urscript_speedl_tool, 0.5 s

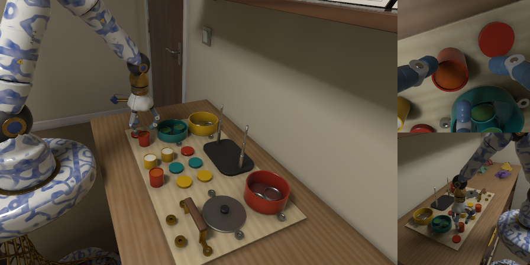R -198 501 802, -5 100 7, 36 -5 93, 59, tips 0 -38 146, 32 19 146, -33 19 146. Base. Camera 589, 3 54 84, 100 -5 0

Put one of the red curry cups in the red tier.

speedl(in_tool([-0.003, -0.003, 0.045, 0.00, 0.00, 0.02]), a=5)
rq_move(134)
set_thumb([0.000, -0.004, 0.000])
set_index([0.004, 0.002, 0.000])
set_middle([-0.004, 0.002, 0.000])
set_base([0.000, 0.000, 0.000])
